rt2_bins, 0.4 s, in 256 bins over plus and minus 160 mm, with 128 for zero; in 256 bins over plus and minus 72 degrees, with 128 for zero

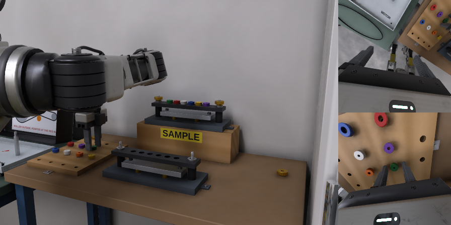R 508 -79 20, 0 0 -100, 94 -33 0, 39. L 367 168 244, 0 0 -100, 0 -100 0, 110. Base. Camera -471 -427 347, 97 9 -21, 9 -100 0

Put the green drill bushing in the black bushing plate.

0 128 128 127 128 128 128 255 128 128 128 128 128 128 0 128 128 128
